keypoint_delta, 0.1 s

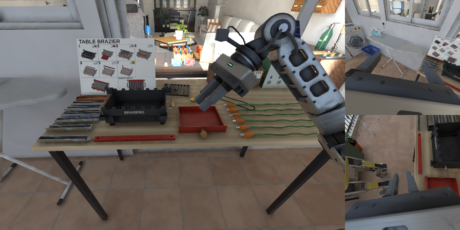R 77 206 324, -66 74 -14, -26 -4 97, 22. L -511 -48 18, -53 29 80, 85 18 50, 110. Base. Head -23 37. Camera 419, 0 61 80, 100 0 0

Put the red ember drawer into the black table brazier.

R510528529521521512526523513 L500500500 B500500500
